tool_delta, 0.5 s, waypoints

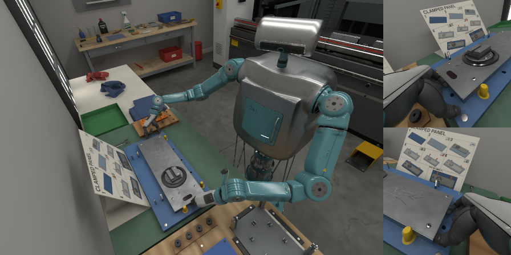R -293 812 888, 24 89 -40, -86 0 -52, 37, tips 12 11 124, 13 82 125, 6 44 74. L -11 813 449, -13 90 41, 95 0 31, 36, tips 15 -11 124, 13 -81 125, 6 -44 74. Base. Camera 828, -4 65 76, 100 7 0

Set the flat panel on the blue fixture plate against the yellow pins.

R509496507501501498499t506499501i503500501m500500500 L517512509500501499501t500499500i503499500m500500500 B500500500
